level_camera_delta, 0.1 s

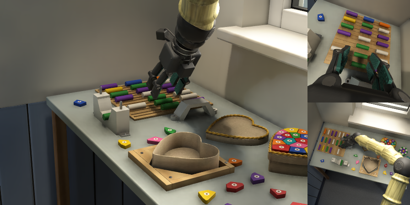R 36 426 1251, -27 82 51, 88 -1 48, 58. Camera 1295, 1 35 94, 100 -1 0

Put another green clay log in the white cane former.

R505508504501500499500
